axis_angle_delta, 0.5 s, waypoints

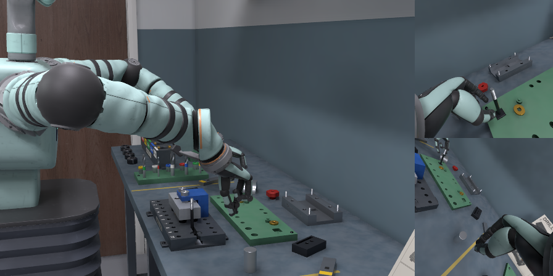R 427 -325 155, 0 0 -100, 96 26 0, 0, tips 12 32 105, 16 41 105, 6 37 60. L 595 161 77, 0 -46 -89, -100 -1 0, 10, tips 13 -23 104, 13 -55 106, 5 -37 63. Base. Camera 120 -1240 500, 26 95 -20, 96 -26 -1

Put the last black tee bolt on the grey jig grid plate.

right position: 0.0 0.0 0.0; thumb: 0.0 0.3 -0.1; index: 0.0 0.1 0.0; middle: 0.0 0.0 0.1
left position: 0.2 -1.6 -3.2; rotation: 0.43 -0.10 0.90 0.9; gripper: 1.0; thumb: 0.0 0.0 0.0; index: 0.0 0.0 0.0; middle: 0.0 0.0 -0.1
